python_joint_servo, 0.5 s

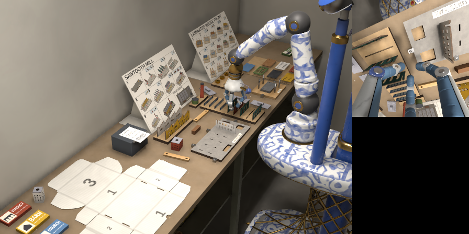R joints 16 8 15 127 -4 45 -38, 396 -14 75, 0 -1 -100, 77 64 0, 27, tips 0 -21 147, 19 11 147, -18 10 146. Torso joints 514. Base. Camera -367 1712 1180, 45 -72 -53, -85 -53 -1
arm.servo_j([0.278, 0.141, 0.258, 2.223, -0.062, 0.781, -0.671])
arm.gripper.move(0.027)
arm.move_thumb(0.000, -0.021, 0.147)
arm.move_index(0.019, 0.011, 0.147)
arm.move_middle(-0.018, 0.010, 0.146)
torso.move(0.514)
base.move(0.000, 0.000, 0.000)

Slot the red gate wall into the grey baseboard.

arm.servo_j([0.328, 0.173, 0.161, 2.178, -0.044, 0.792, -0.451])
arm.move_thumb(0.000, -0.022, 0.147)
arm.move_index(0.019, 0.011, 0.146)
arm.move_middle(-0.019, 0.010, 0.146)
